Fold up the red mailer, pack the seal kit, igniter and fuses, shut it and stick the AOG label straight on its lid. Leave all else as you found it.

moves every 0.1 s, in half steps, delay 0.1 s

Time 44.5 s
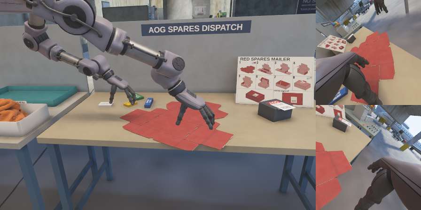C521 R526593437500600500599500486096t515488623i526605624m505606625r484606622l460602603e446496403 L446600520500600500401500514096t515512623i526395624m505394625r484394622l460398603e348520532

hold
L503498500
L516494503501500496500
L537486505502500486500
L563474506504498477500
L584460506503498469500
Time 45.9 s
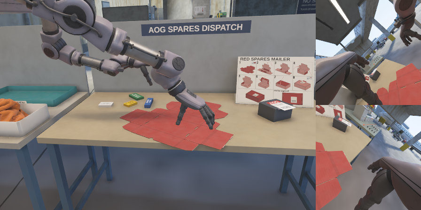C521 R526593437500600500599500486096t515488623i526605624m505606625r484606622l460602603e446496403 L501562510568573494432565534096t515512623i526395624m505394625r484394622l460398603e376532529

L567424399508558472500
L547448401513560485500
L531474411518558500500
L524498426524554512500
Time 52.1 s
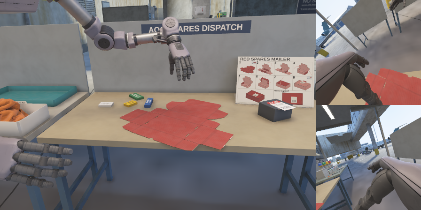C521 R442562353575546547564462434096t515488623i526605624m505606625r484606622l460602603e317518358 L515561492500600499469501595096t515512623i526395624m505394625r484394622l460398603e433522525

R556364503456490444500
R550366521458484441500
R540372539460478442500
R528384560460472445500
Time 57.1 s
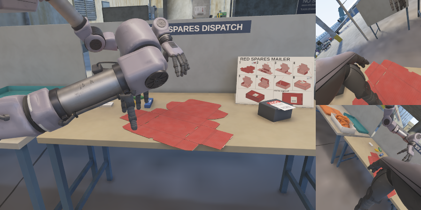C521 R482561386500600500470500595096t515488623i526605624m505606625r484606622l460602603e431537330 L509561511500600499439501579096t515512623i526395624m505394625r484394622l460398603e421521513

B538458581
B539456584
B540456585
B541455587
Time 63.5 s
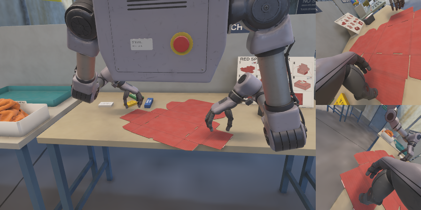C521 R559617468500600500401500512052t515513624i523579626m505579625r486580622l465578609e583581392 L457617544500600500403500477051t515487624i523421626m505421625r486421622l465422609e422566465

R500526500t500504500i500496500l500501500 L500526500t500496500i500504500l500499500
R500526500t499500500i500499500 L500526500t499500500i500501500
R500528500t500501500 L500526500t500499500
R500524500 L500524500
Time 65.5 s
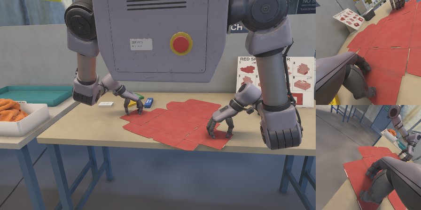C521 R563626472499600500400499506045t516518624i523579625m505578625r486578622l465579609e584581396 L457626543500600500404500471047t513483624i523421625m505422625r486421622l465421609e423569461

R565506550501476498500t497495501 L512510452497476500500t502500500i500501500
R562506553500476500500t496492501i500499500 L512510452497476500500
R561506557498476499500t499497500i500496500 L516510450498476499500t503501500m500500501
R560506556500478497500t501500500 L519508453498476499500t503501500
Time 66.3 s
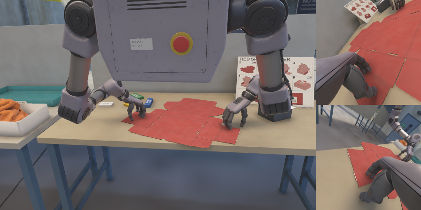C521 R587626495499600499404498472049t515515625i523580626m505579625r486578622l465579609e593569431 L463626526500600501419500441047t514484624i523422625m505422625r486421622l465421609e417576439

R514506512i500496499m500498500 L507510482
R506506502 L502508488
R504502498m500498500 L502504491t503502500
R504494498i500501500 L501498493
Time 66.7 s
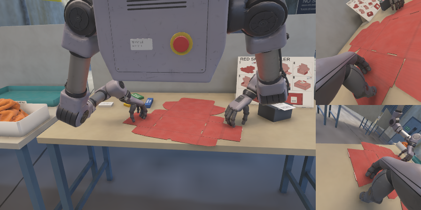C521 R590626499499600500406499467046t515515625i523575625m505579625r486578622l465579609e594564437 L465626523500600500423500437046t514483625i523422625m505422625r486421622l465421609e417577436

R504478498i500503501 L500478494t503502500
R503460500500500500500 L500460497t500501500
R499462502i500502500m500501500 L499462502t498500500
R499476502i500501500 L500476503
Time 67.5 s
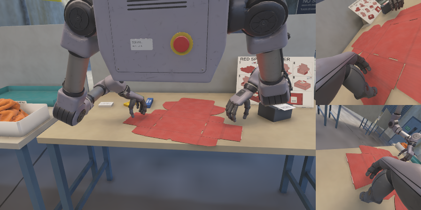C521 R591619499500600500406500467047t515515625i523578625m505578625r486578622l465579609e595565436 L465619523500600500423500437047t515484625i523422625m505422625r486421622l465421609e414576436

hold
B499508493
B496522479
B493538464
B491548456
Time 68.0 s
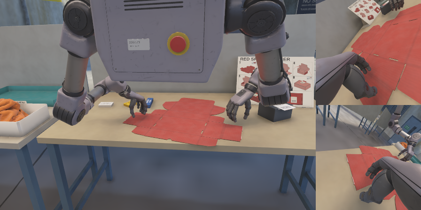C521 R590618497500600500405500469047t515515625i523578625m505578625r486578622l465579609e592565434 L466619524501600500421501439047t515484625i523422625m505422625r486421622l465421609e412576439

B491551453
B493544460
B495530472
B498513487
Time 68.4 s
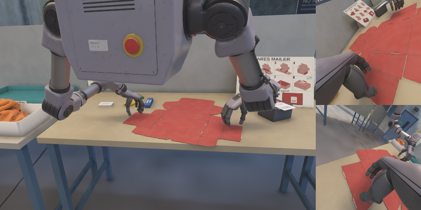C521 R580619485500600500402500482047t515515625i523578625m505578625r486578622l465579609e573565422 L460619529500600500413500450047t515484625i523422625m505422625r486421622l465421609e396576453

hold
hold
hold
hold
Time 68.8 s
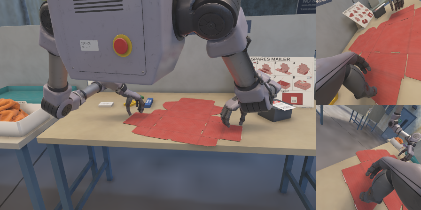C521 R580619484500600500401500484047t515515625i523578625m505578625r486578622l465579609e573565422 L461619529500600500413500451047t515484625i523422625m505422625r486421622l465421609e396576453

hold
hold
hold
Lt499503500i500496501m500504498r500502500
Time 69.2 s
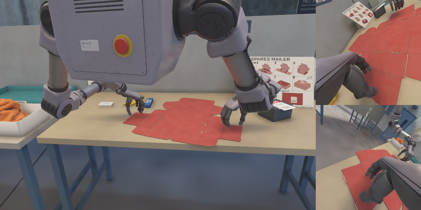C521 R580619485500600500401500484047t515515625i523578625m505578625r486578622l465579609e573565422 L461619529500600500413500451047t515484625i523422625m505422625r486421622l465421609e396576453

Lt499512501i501487502m500520487r501515494l501507500
Lt500521500i502482501m500529472r502533477l506528491
Lt500524498i502479498m500528458r502535458l508541470
Lt501517497i502485497m500514464r501522456l506532454
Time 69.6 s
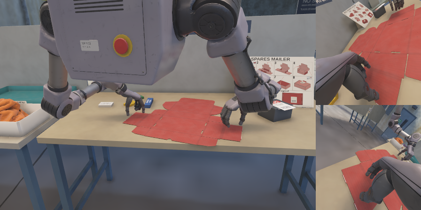C521 R580619485500600500401500484047t515515625i523578625m505578625r486578622l465579609e573565422 L461619529500600500413500451060t515503625i525403626m505452597r489454599l471450599e396576453

Lt500509498i501492498m500503481r500506468
Lm500502493r500501488
Lm500501496r500500495l500500495
Lm500501497r500500498l500499497
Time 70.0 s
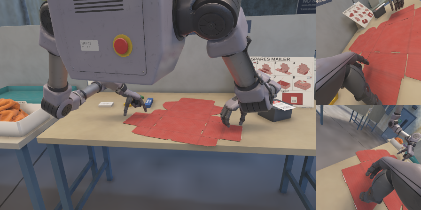C521 R580619485500600500401500484047t515515625i523578625m505578625r486578622l465579609e573565422 L461619529500600500413500451071t515512623i526395624m505457576r489461569l473464562e396576453

hold
Ll500499498
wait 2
Rt500496500i500506501m500493497r500497499l500499500
Rt500487501i501515502m500478485r501483492l502490499
Rt500478500i502522500m500468465r502467474l506471489
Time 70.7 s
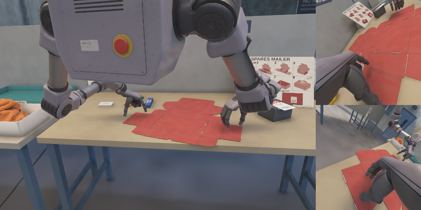C521 R580619485500600500401500484048t515515625i523579626m505576625r486578622l465579609e573565422 L461619529500600500413500451071t515512623i526395624m505457574r489460567l473463559e396576453

Rt500477498i502520498m500475458r502466457l508461468
Rm500488466r501481455l505471455
Rm500498487l502489466
Rm500499494r500500488
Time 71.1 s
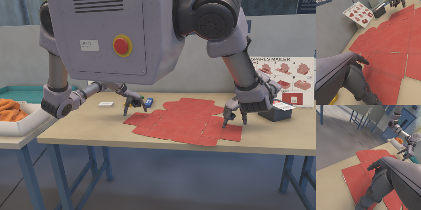C521 R580619485500600500401500484069t515490624i526604625m505544578r489540573l473537571e573565422 L461619529500600500413500451071t515512623i526395624m505457574r489460567l473463559e396576453

Ri500501500m500500497r500500496l500500495
Rl500500496
Rr500500499
hold
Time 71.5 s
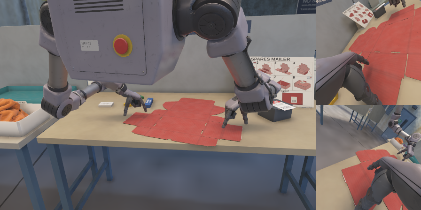C521 R580619485500600500401500484070t514488623i526604625m505543574r489540566l473537560e573565422 L461619529500600500413500451071t515512623i526395624m505457574r489460567l473463559e396576453

hold
R496492526502512501500t501506501i500497500 L531496510500504500500t500492501i499507501
R494484550500524503500t500510501i499494500 L563492519500508500500t500489501i499510501
R498480564502530504500t500512501i499492500 L583490526500510500500t500487501i499512501
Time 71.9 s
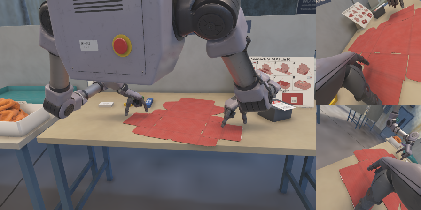C521 R579617489499600500400499492063t515494624i525599626m505543574r489540566l473538560e573563425 L467618531500600500411500453061t515506624i525402625m505457574r489460567l473463559e402577456

R498482561502532504500t500511498i499492499 L580490526500510500500t500489497i499510498
R493488552502530504500t500511493i499491497 L574492521500512500500t500489492i499510493
R491488550502530504500t500511489i499490493 L574494521500512500500t500489488i499510489
R494488550503530503500t500510486i499490489 L579494525500512500500t500490487i499510486
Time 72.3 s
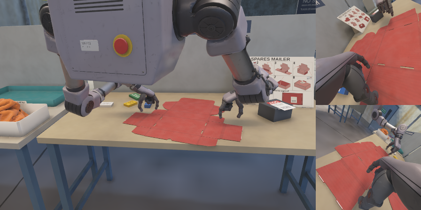C521 R578615500496600501401496511044t515507620i524589624m505543574r489540566l473538560e573560430 L481617536500600500408500460041t515492619i524415621m505457574r489460567l473463559e415578461

R495490546503530503500t500504493i499491487 L579494525500514500500t500496493i500504493
R493492542503532503500t500504494i500496493 L577494524500516500500t500498498i500501499
R496494539502532504500t500501500i500499499 L573496522500516500500t501496499i500504499m500500499r500500498l500500499
R497496534503530505500t501505498i500497501m500500499r500500499l500500499 L573496522503520500500t500499499i500501498m500499500r500500499l500499500
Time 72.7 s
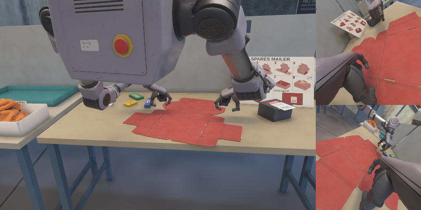C521 R577612510494600503407493536031t515515609i524579612m505543574r489540566l473538560e572558433 L499616541500600499404500471030t515485610i524422612m505457574r489460566l473463559e434574470

R497496531502530504500t500500499i500499498m500500501r500500501l500499500 L567500520503522500500t500498500i500502500
R495498527503530503500t500502500i500498499m500500499r500500499l500500499 L545512515500520500500t500494499i500505499m500500497r500499498l500500498
R495498525503530503500t500499500i500500498m500500501r500500501l500500501 L520528507500516500500t500501500i500500499m500501500r500500501l500501500
R496500520502530504500t500499500 L506552502500510500500t500498499i500503498m500501499r500500499l500500499
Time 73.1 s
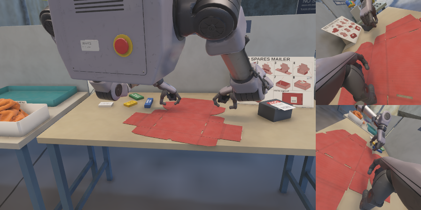C521 R576612517493600506417490555028t515517609i524577611m505544574r489540566l473537559e571560432 L509618545500600500401500485024t516480609i523427610m505456572r489460565l473462558e443568477

R499498517502530504500 L501568498t500504499i500497499m500500502r500500502l500500502
R500500513503530503500 L500554500i500498500r500500501l500500501
R499500510503530503500 L500532500
R498510506502526504500 L499518502t500501500
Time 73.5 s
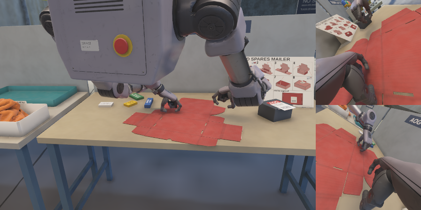C521 R576612520492599509430488570029t515516609i524576610m505543575r489540567l473537560e569562429 L509628545500600500401500487028t515484608i524424610m505457574r489460566l473463559e444567478

R500524503502522504500m500500499 L498512499
R500550500502514501500 L500508500
R498570499 L498510499
R498552499 L498512499i500499501
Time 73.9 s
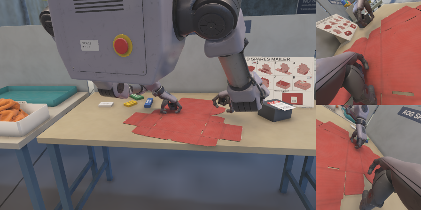C521 R576619520491599511440486579029t515516609i524576610m505544574r489540567l473537560e567566426 L510630545500600500401500487029t515484608i524424609m505457574r489460566l473463559e444567479

L498514499
hold
Lt499500501i500498502
hold
hold
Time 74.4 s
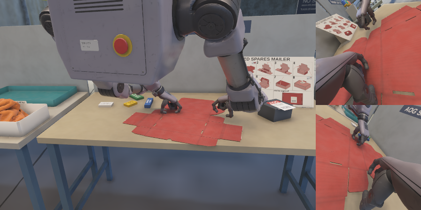C521 R576623520491599511440486579029t515516609i524576610m505543574r489540567l473537560e567566427 L510630545500600500401500487029t516484608i524424609m505457574r489460566l473463559e444567479

Lt498500501i500497502
hold
R503500500
hold
Li500496502
Li500496503
Lt497500501
R501502498 Li500495503
R501514498
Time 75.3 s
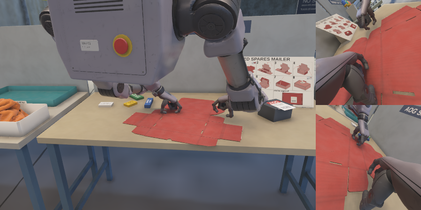C521 R576624520492599511440486579029t515516609i524576610m505543574r489540567l473537560e567565427 L510630545500600500401500487028t515484608i524425609m505457574r489460566l473463559e444567479

R500528500 Lt498501502
R500534500
R499528502 Li501494504
R496518502
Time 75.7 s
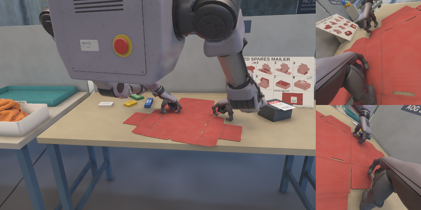C521 R576630520491599511440486579029t515516609i524576610m505543574r489540567l473537560e566564429 L510630545500600500401500487028t515484608i524425609m505457574r489460566l473463559e444567479

R490506505 L497516497i501493504
R485504505
R479504506 Li501492503
R480504504
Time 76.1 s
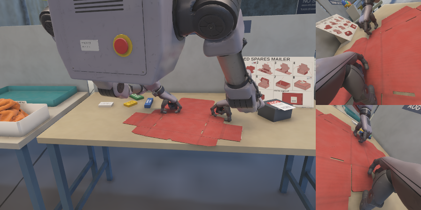C521 R574630522492599511440487579030t515515608i524576610m505543574r489540567l473537560e565564430 L510630545500600500401500487028t515484608i523425609m505457574r489460566l473463559e444567479

R480504504 Li501491503
R482502506t502502500
R483500504 Li501491503
R485496503t504504499
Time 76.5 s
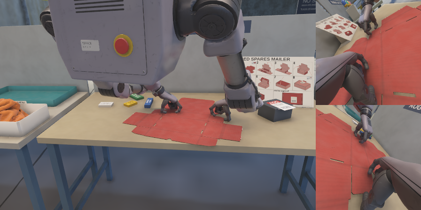C521 R573630522492599511439487578032t513513610i524576610m505543574r489540567l473537560e564565430 L510630545500600500401500487029t515485608i524424609m505457574r489460566l473463559e444567479

R486492501 Li501491503
R486488501t505506498
R486486504t505506497
R483484504t506507497
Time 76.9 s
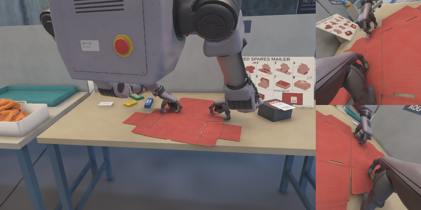C521 R572627522492599511439487578032t513513610i524576610m505543574r489540567l473537560e564565429 L510630545500600500401500487030t514485608i524423610m505457574r489460566l473463559e444567479

R480480504 Lt500499501
R478478505t506506496
R475476505t506506496
R467474508 Lt502499501i501494503
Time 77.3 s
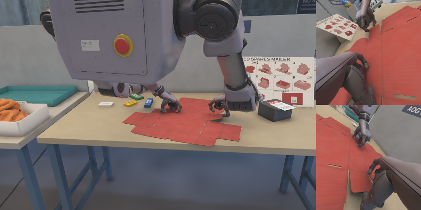C521 R571622523493599511439487578029t515516608i524576610m505543574r489540567l473537560e564566428 L510630546500600500401500487031t514485609i524422610m505457574r489460566l473463559e444566479

R458474512
R451478514 Lt502499501
R446484514t504502499
R440492515 Lt501498501i500494503
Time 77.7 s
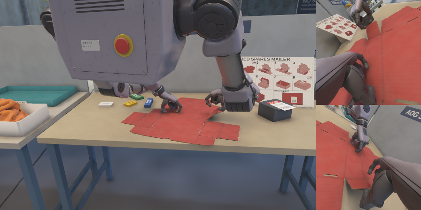C521 R566616526493599511439487578026t517520606i524576610m505543574r489540567l473537560e562567428 L510630546501600500401501487030t515485609i524422610m505457574r489460566l473463559e444566479

R432502518t503499500 Lt502498501
R432518518t501497501
R435530515t499495503 Li501495503
R443542512t497493504 Li500496503
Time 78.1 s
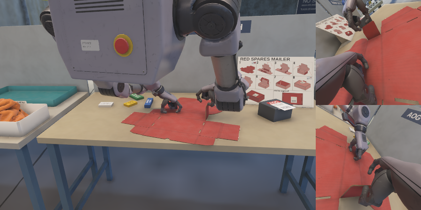C521 R554612531492599511439486578021t521524605i524576610m505543574r489540567l473537560e556568431 L510630546501600500401501487030t515484609i524421610m505457574r489460566l473463559e444566479

R448538511t497493503
R456532515t497496501 Li500498503
R461536512
R472540508t498498500
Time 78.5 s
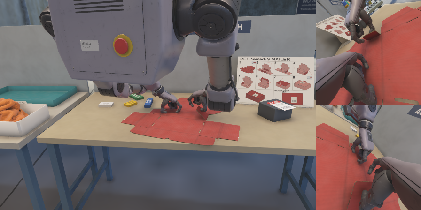C521 R543622534491599511440486579031t516514608i524576610m505543574r489540567l473537560e548568435 L510630546501600500401501487029t516483609i524421610m505457574r489460566l473463559e444566479

R485534503t499499500 Lt501500500i500498502
R509524487494500495500t499500500
R532512472488500490500t499501500 Li500499502
R547508464486500488500 Lt500501500
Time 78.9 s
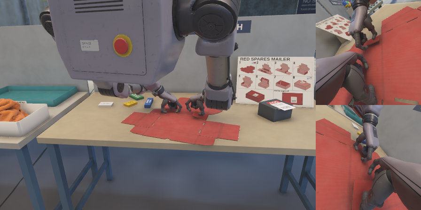C521 R544627533495600507439492579031t515514609i524576610m505543574r489540567l473537560e549567435 L510630546501600500401501487029t516483608i524421610m505457574r489460566l473463559e444566479

R545508465485500490500t500501500 L494512492
R528510476490500494500t500501500 L477490499500500500500i500499502
R508512491t501501500 L457466511500500497500i500500502
R498516496m500500501 L434462528502500491500t499500500i500502499
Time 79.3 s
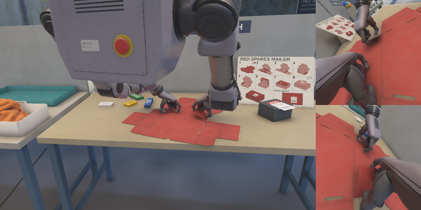C521 R551628528500600500439500579030t515515609i524577610m505543574r489540567l473537560e551568434 L507628546502600500401502487030t516484609i524421612m505456574r489460566l473463559e443567479

R497512500 L425476542502500486500i500502498
R499510502i500499499 L427492543502500486500
R500514500 L432498540502500488500
R500514500 L453500528501500493500
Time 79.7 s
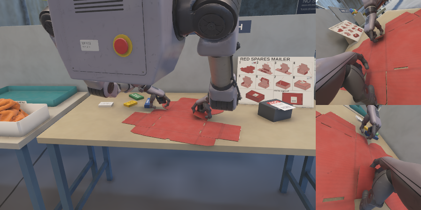C521 R551629528500600500439500579030t516516608i524578610m505543574r489540567l473537560e551567434 L493624554511599502401511487029t515484609i524423610m505456574r489460566l473463559e433567482

R498514499 L473500516501500496500
Rt499500501 L490500505
Ri500498499m500501500
Ri500497499
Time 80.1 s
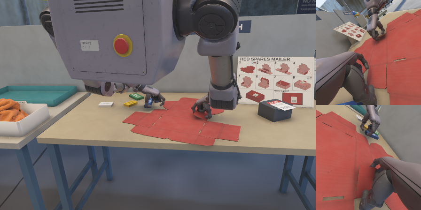C521 R551630528501600499439501579030t516516608i524578609m505544574r489540567l473537560e551567435 L488624557514599502402514487029t515484609i524423610m505456574r489460566l473463559e429565484

hold
Rt498500501 L497504500
Ri500497500 L496516507500502500500
L497528513500504500500
Ri500496500 L499530510
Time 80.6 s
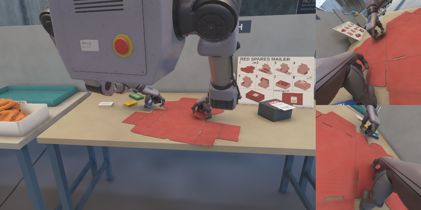C521 R551630528501600499439501579030t516516608i524578610m505544574r489540567l473537560e551567435 L488626558514599502402514488029t515484609i524423610m505456574r489460566l473463559e430564485

L500528503
L503520497
L508506496500500500500
Rt498500502m500500501 L515504492
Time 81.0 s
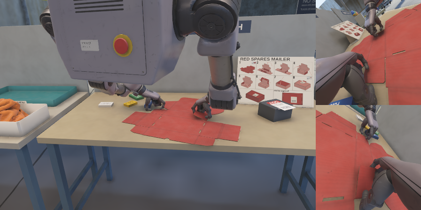C521 R551629528501600499439501579030t516516608i524577610m505544574r489540567l473537560e551567435 L488630559514599502402514489029t515484608i524423610m505456574r489460566l473463559e432561489

L520504488
L519504487
Ri500497499 L518506489
L518504489t502499500
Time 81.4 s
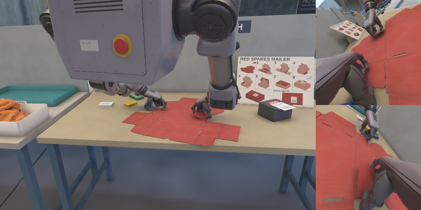C521 R551629528501600499439501579030t516515608i524576610m505543575r489540567l473537560e551567435 L490630558513599502401513489031t513486609i524423610m505456574r489460566l473463559e433561488

Rt498502502 L515502489t503498500
L512498489t504497500
Rt499503501 L511494491t505497499
L509490492t506496499
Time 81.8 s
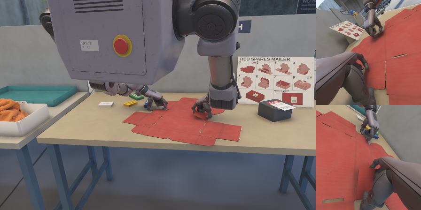C521 R551629528501600499439502579030t514514608i524576609m505544575r489540567l473537560e552567435 L491629557513599502401513489032t512487610i524423610m505456574r489460566l473463559e434562487

Ri500499499m500500499 L511486493t506495498
Rt500504501 L513484490
Rt501504501 L515482489t506494497
Ri500499500 L519478487t506493497
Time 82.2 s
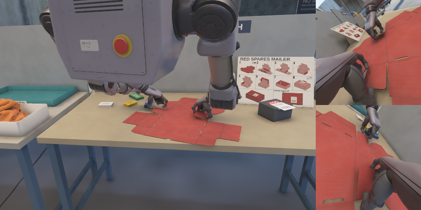C521 R551629528501600499439502579031t514514608i524576609m505544574r489540567l473537560e552567435 L492626557513599502401513489032t514487610i524423610m505456574r489460566l473463559e433563486

L522474487t506493497
Rt502505501 L530472483t506493496
Ri500499500 L537474479t506493496
Rt503506501 L545478475t506494497
